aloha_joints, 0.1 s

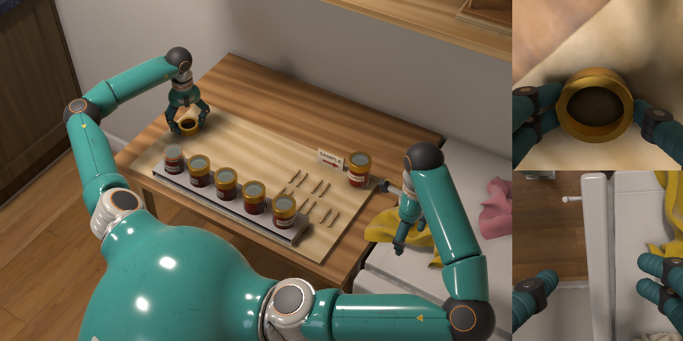R joints 132 103 -68 116 121 -111 49, 379 -336 213, 0 0 -100, 100 0 0, 63, tips 0 -41 146, 12 40 146, -12 40 147. L joints 96 86 -59 84 -85 94 -19, 554 417 33, 1 0 -100, 75 -66 0, 51, tips 0 33 145, 12 -34 146, -12 -35 147. Torso joints 364. Base. Camera -513 -597 1383, 55 40 -73, 56 -83 -4
[1.677, 1.495, -1.038, 1.474, -1.478, 1.637, -0.323, 0.40, 0.000, 0.033, 0.145, 0.012, -0.034, 0.146, -0.012, -0.035, 0.147, 2.304, 1.796, -1.181, 2.018, 2.114, -1.943, 0.863, 0.50, 0.000, -0.041, 0.146, 0.012, 0.040, 0.146, -0.012, 0.040, 0.147, 0.364, 0.000, 0.000, 0.000]

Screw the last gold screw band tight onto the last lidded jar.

[1.680, 1.496, -1.037, 1.473, -1.478, 1.641, -0.324, 0.29, 0.000, 0.000, 0.132, 0.012, -0.006, 0.138, -0.012, -0.007, 0.139, 2.304, 1.796, -1.181, 2.018, 2.115, -1.943, 0.863, 0.50, 0.000, -0.041, 0.146, 0.012, 0.040, 0.146, -0.012, 0.040, 0.147, 0.364, 0.000, 0.000, 0.000]
